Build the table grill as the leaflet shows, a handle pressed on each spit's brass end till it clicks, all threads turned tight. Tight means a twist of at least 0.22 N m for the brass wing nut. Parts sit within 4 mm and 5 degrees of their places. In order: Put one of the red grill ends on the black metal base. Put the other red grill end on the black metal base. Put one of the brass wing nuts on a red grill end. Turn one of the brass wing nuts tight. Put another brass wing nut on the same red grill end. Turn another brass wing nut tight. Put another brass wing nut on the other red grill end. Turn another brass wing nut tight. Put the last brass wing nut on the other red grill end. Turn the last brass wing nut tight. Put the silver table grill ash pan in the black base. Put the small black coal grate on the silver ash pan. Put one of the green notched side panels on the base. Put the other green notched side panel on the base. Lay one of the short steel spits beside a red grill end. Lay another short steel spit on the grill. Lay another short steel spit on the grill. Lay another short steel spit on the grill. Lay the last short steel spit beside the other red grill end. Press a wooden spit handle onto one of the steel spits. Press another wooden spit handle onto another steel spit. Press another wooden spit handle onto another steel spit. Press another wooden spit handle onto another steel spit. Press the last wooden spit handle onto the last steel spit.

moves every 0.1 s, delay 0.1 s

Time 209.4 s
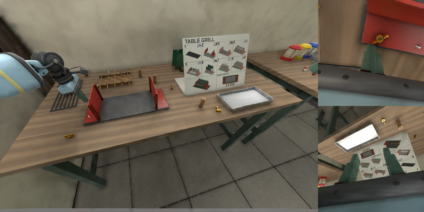C546 R595530308500588547400500500050e641527239 L404598354517598504526500403000e378541276 E500547

L507500510
L518500511
L526500509
L525500503
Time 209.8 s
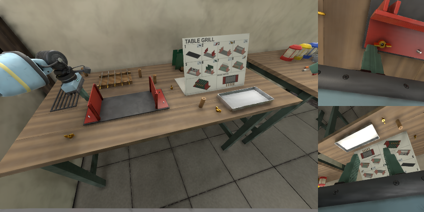C546 R595530308500588547400500500050e641527239 L407598357517598504526500403000e381541279 E500547

L518500495
L510500483
L508500475e482497484
L503500476e483496484
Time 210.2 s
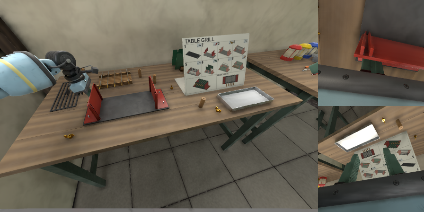C546 R595530308500588547400500500050e641527239 L416598353517598505526500403000e379541277 E500547

L495500483
L482500489
L474501492
L475501497
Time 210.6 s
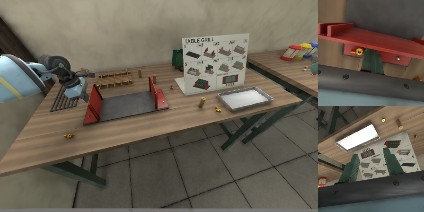C546 R595530308500588547400500500050e640527239 L412598347517598505526500403000e373541271 E500547

L483501504
L489500517
L492500526
L498500524
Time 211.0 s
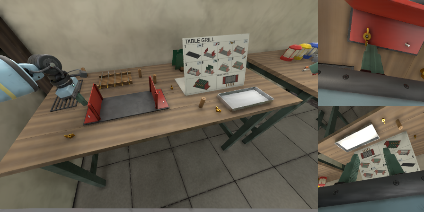C546 R595530308500588547400500500050e641527239 L405598351517598504526499403000e377541275 E500547

L505500516
L517500512
L526500509
L525500503
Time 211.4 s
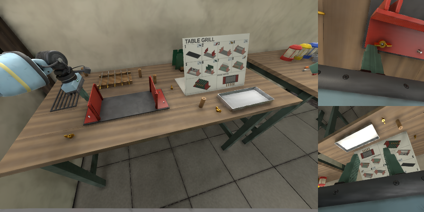C546 R595530308500588547400500500050e641527239 L409598357517598504526499403000e383542280 E500547

L518500495
L511500483
L508500474
L503499476e483496484
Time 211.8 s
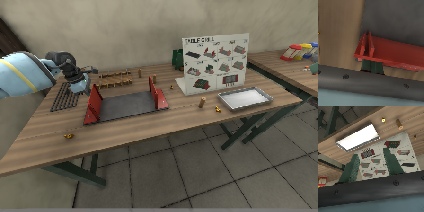C546 R595530308500588547400500500050e641526239 L416598353517598505526500403000e379541277 E500547

L495499484
L483500489
L474502491
L475502497
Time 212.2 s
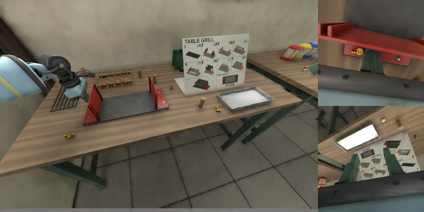C546 R595530308500588547400500500050e640527239 L412598347517598505526500403000e373541271 E500547

L483499502
L492492503
L499487502500498501519
L509490509498490501500
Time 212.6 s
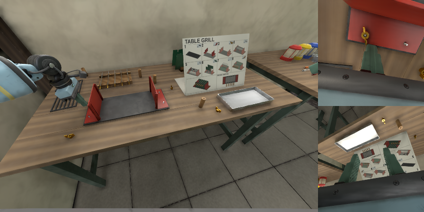C546 R595530308500588547400500500050e641527239 L406596347517598504526500403000e373540270 E500547

L516498518497483501500
L513507515498488501500
L505513506499496501481
L499510500500499500500
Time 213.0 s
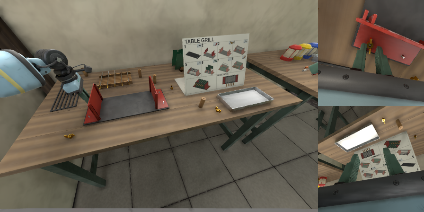C546 R595530308500588547400500500050e640527239 L410597352515599504542497409019e378541276 E500547

hold
hold
L499501500500503500500
L499501500502514501500
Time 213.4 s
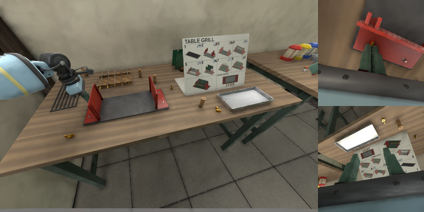C546 R595530308500588547400500500050e641527239 L410598352515599504542497409003e378541276 E500547

L499501500504525501500
L500501500504529501500
L500501500504527501500e500499501
L500501500503523501500
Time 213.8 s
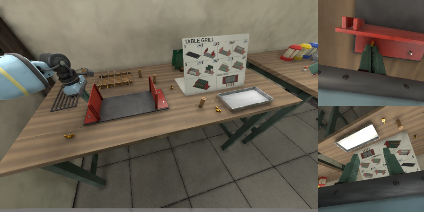C546 R595530308500588547400500500050e641527239 L410598352515599504509503400003e378541276 E500547

L499501500503518501500
hold
L499501500501504500500
hold
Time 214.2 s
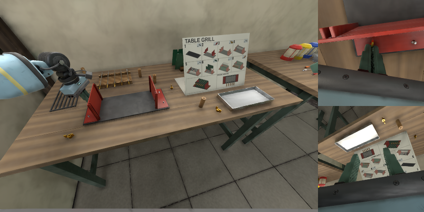C546 R595529308500588547400500500050e640526239 L410598352515599504490506401003e378541276 E500547

hold
L500501500500501500513
hold
L500500500
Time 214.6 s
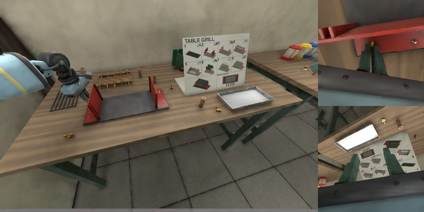C546 R595529308500588547400500500050e641526239 L410598352515599504489505401016e378541276 E500547

hold
L500497500
L500488500
L500479497
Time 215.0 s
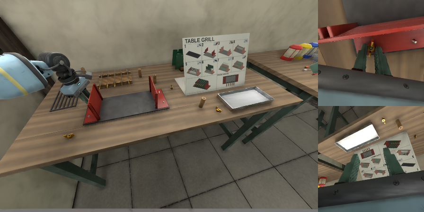C546 R595529308500588547400500500050e641526239 L410597352515599504489506401016e378540276 E500547

L498479483500496500500
L496486467499492500514
L493494454498488499500
L493499448498486499500e470498459
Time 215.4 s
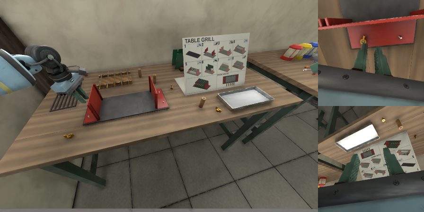C546 R595529308500588547400500500050e641526239 L409590342515599504497505400026e369538266 E500547

L492502445498486499500e471499454
L493503445498486498500e474503452
L493503447498487498500e479504455
L494502452498488499500
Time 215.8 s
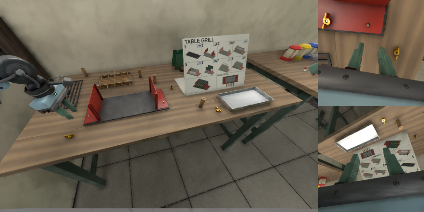C546 R595530308500588547400500500050e641527239 L406591319516599505518502402030e358539246 E500547

L496502464498491499500
L497502476498494499500
L498501488499497499500
hold
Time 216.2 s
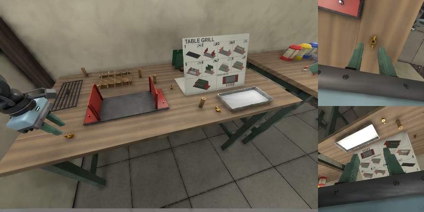C546 R595530308500588547400500500050e641527239 L404591305516599505530500404030e355540235 E500547

hold
hold
hold
L503511501500501500481
L505521501
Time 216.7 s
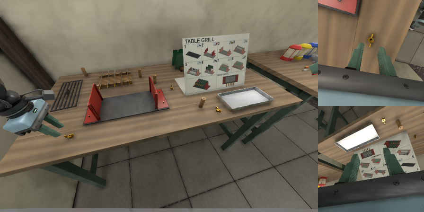C546 R595530308500588547400500500050e641527239 L404592305517598505530500404030e355540236 E500547

L505524501500501500500
L504520502500501500500
L502513501
L501507500
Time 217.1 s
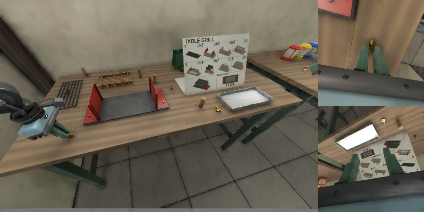C546 R595530308500588547400500500050e641527239 L406601306517598505528500404011e355542237 E500547

L500503500
hold
L500501500500500500489
hold
